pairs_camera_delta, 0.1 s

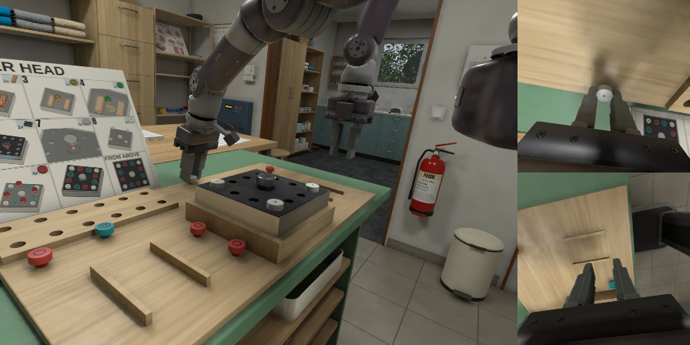R 198 -49 697, -10 95 28, 79 25 -56, 31. L -167 5 724, -26 87 41, -59 19 -78, 24. Base. Camera 262, 9 -95 -28

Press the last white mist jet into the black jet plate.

L: position x=+1 y=-2 z=-1 grip=-12
